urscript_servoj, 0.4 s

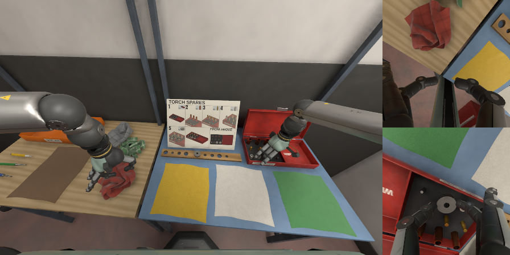R joints 97 59 -117 85 -70 8 1, 528 -436 60, -2 3 -100, -43 90 4, 35, tips 0 -27 145, 23 84 143, 0 26 147, -23 78 145. L joints 132 58 -129 141 -73 12 -77, 362 274 194, 0 1 -100, 44 -90 -1, 28, tips 0 24 129, 23 -102 129, 0 -22 131, -23 -103 129. Torso joints 792. Base. Head 0 45. Camera 136 -1 671, 70 0 -71, 0 -100 0
servoj([1.6977, 1.0246, -2.0471, 1.4868, -1.2131, 0.1354, 0.0234]) # right
rq_move(184) # right
set_thumb([0.000, -0.027, 0.145]) # right
set_index([0.023, 0.084, 0.143]) # right
set_middle([0.000, 0.026, 0.147]) # right
set_ring([-0.023, 0.078, 0.145]) # right
servoj([2.3008, 1.0158, -2.2463, 2.4523, -1.2822, 0.2032, -1.3460]) # left
rq_move(198) # left
set_thumb([0.000, 0.024, 0.129]) # left
set_index([0.023, -0.102, 0.129]) # left
set_middle([0.000, -0.022, 0.131]) # left
set_ring([-0.023, -0.103, 0.129]) # left
set_torso([0.792])
set_base([0.000, 0.000, 0.0000])
set_head([0.0002, 0.7854])

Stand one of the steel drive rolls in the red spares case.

servoj([1.6871, 1.0237, -2.0473, 1.4854, -1.2038, 0.1310, 0.0239]) # right
rq_move(214) # right
set_thumb([0.000, -0.018, 0.143]) # right
set_index([0.023, 0.088, 0.141]) # right
set_middle([0.000, 0.013, 0.144]) # right
set_ring([-0.023, 0.079, 0.145]) # right
set_thumb([0.000, 0.025, 0.129]) # left
set_base([0.000, 0.000, -0.0004])
